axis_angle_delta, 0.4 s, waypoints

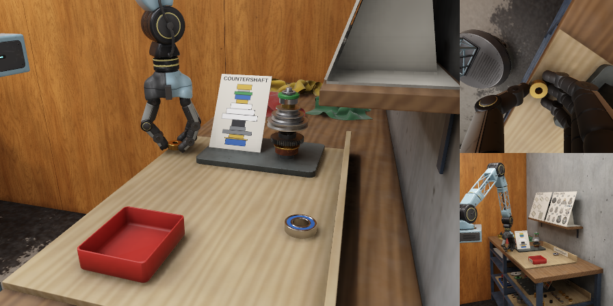R 408 416 37, 1 2 -100, 82 57 2, 33, tips 0 -25 175, 30 20 177, 0 32 179, -30 21 176. Camera 960 -362 373, -42 83 -37, 90 45 -2

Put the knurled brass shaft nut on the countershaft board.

position: 0.0 0.0 0.0; gripper: 4.4; thumb: 0.0 -0.8 0.0; index: 0.0 0.7 0.1; middle: 0.0 0.5 0.0; ring: 0.0 0.8 0.1
